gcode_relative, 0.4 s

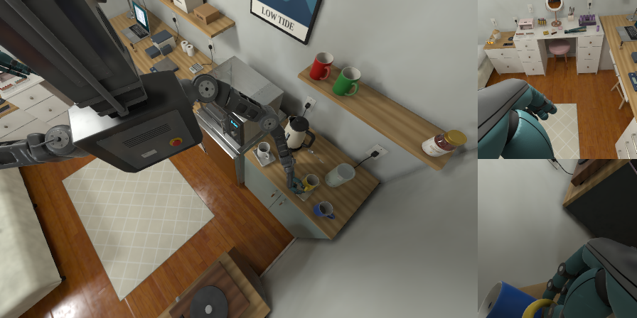R -444 -569 943, -86 -46 -21, -41 88 -23, 2, tips 16 36 123, 26 52 125, 6 53 124, -10 43 56. L 364 297 1565, 5 -44 -90, -81 -54 22, 96, tips 15 12 123, 21 -106 124, 4 -106 125, -13 -107 122. Base. Camera -496 -137 2000, 37 -16 -92, -47 -88 -3

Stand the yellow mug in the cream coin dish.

T1 G91 G1 X-0.7 Y0.4 Z-0.3 A0.8 B0.6 C0.8 S0.3
T1 M100 (index) 0.1 -0.7 -1.1
